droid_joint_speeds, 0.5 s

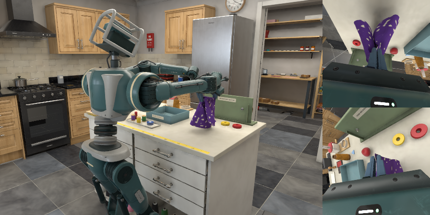R joints 95 27 -94 55 -82 49 34, 730 -161 217, 58 35 -74, 1 -91 -42, 5. L joints 108 -21 -108 47 -90 73 -111, 574 -156 220, 50 2 -87, 0 100 2, 2. Torso joints 444. Base. Camera -635 -977 512, 70 68 -23, 70 -72 0

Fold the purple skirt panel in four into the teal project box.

[-0.04, -0.02, -0.01, -0.02, -0.02, -0.05, 0.00, 0.96, -0.04, 0.00, -0.04, 0.01, -0.04, -0.05, 0.04, 1.00, 0.000, 0.000, 0.000, 0.000]
